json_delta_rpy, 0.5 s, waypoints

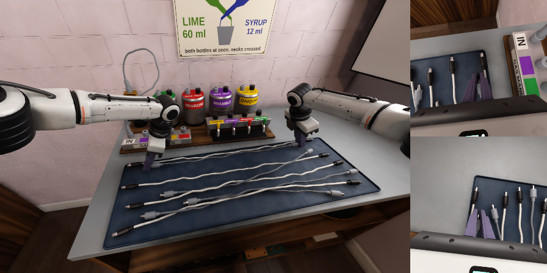R 594 -477 20, 4 -42 -91, -100 -9 0, 10. L 537 170 20, -4 42 -91, 100 9 0, 10. Base. Camera 154 -9 470, 76 -8 -65, -11 -99 0

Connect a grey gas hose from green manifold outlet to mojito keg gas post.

{"right": {"position": {"x": -7.2, "y": -0.2, "z": 0.0}, "grip": 0.18}, "left": {"position": {"x": -6.1, "y": -0.6, "z": 0.0}, "rotation": {"roll": 0.0, "pitch": -0.1, "yaw": 0.0}, "grip": 0.18}, "base": {"forward": -0.2, "left": 0.0, "turn_left": 0.0}}
